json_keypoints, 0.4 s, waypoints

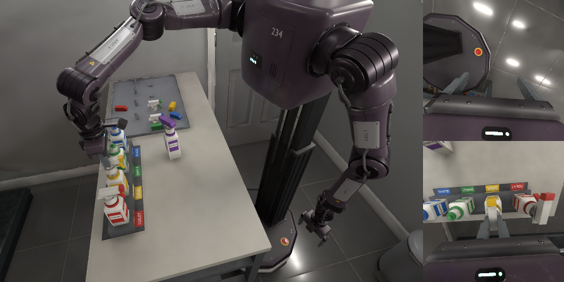R 624 -135 1056, 0 0 -100, 25 97 0, 16. L -59 281 568, -1 0 -100, 0 100 0, 110. Base. Camera 580 470 1625, -36 -63 -69, -86 50 0
{"right": {"points": [623.7, -136.0, 1176.5, 619.1, -152.7, 1056.4, 627.9, -118.2, 1056.5]}, "left": {"points": [-57.2, 281.2, 688.2, -58.7, 345.8, 568.0, -58.8, 215.8, 568.4]}, "base": [0.0, 0.0, 0.000]}

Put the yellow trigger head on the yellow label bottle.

{"right": {"points": [623.7, -135.4, 1174.5, 618.6, -144.4, 1054.6, 627.7, -126.6, 1054.5]}, "left": {"points": [-57.2, 281.2, 688.1, -58.7, 345.7, 567.9, -58.7, 215.7, 568.4]}, "base": [0.0, -0.1, 0.000]}
